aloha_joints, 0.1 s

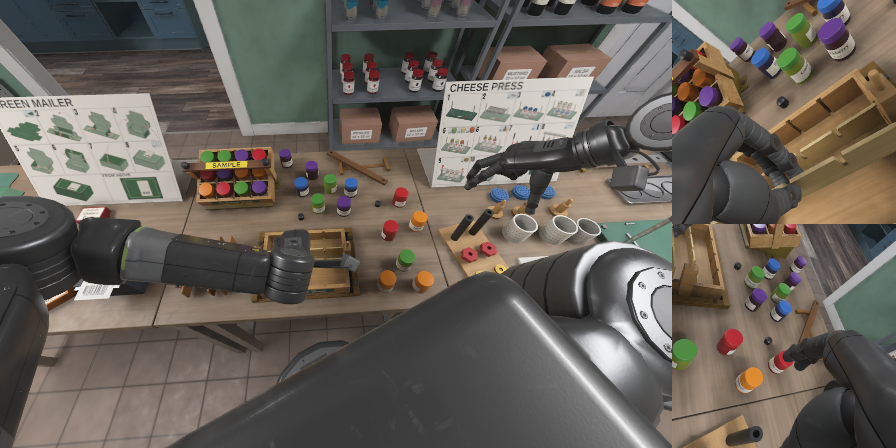R joints 104 131 -93 125 107 -70 -34, 197 -475 1072, 0 0 -100, 89 45 0, 96, tips 15 -12 123, 23 106 124, 6 106 125, -10 40 67, -21 39 60. L joints 82 3 -117 115 30 -81 108, 328 -86 905, 7 2 -100, -94 34 -6, 0, tips 15 -39 124, 24 -52 125, 7 -54 125, -10 -42 56, -22 -41 51. Torso joints 378. Base. Head -27 56. Camera 53 -36 1458, 50 -25 -83, -45 -89 0
[1.438, 0.049, -2.034, 2.004, 0.529, -1.409, 1.877, 0.00, 0.015, -0.039, 0.124, 0.024, -0.052, 0.125, 0.007, -0.054, 0.125, -0.010, -0.042, 0.056, -0.022, -0.041, 0.051, 1.817, 2.279, -1.627, 2.184, 1.864, -1.225, -0.589, 1.00, 0.015, -0.012, 0.123, 0.023, 0.106, 0.124, 0.006, 0.106, 0.125, -0.010, 0.040, 0.067, -0.021, 0.039, 0.060, 0.378, 0.000, 0.000, 0.000, -0.472, 0.977]

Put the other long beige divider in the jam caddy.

[1.424, 0.042, -2.041, 1.992, 0.517, -1.412, 1.884, 0.00, 0.017, -0.054, 0.118, 0.022, -0.045, 0.122, 0.006, -0.047, 0.121, -0.011, -0.042, 0.056, -0.021, -0.041, 0.051, 1.817, 2.279, -1.627, 2.184, 1.864, -1.225, -0.589, 1.00, 0.015, -0.012, 0.123, 0.023, 0.106, 0.124, 0.006, 0.106, 0.125, -0.010, 0.040, 0.067, -0.021, 0.039, 0.059, 0.378, 0.000, 0.000, 0.000, -0.471, 0.976]
